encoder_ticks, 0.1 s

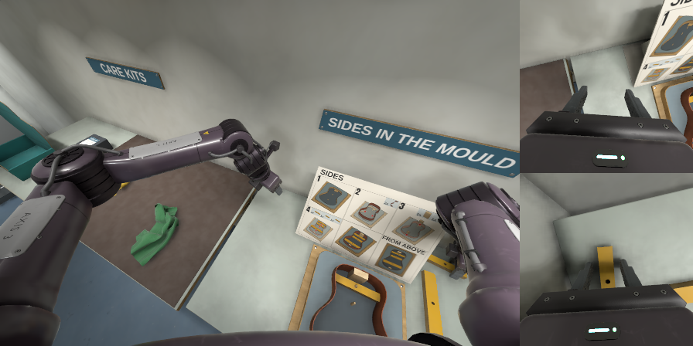R joints 72 34 130 49 44 15 122, 317 -708 840, -15 -22 -96, -82 57 0, 50. L joints 83 19 -89 89 -64 -16 -72, 547 -56 1052, 30 -32 -90, -73 -68 0, 70. Torso joints 853. Base. Camera 136 -6 1563, 68 -2 -73, -3 -100 0
2869,2431,3533,2606,2550,2224,3438,50,2992,2268,1037,3060,1323,1867,1224,70,853,0,0,2048

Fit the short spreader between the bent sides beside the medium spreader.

2871,2436,3535,2601,2556,2230,3436,10,2993,2268,1038,3060,1322,1868,1224,70,852,0,0,2048
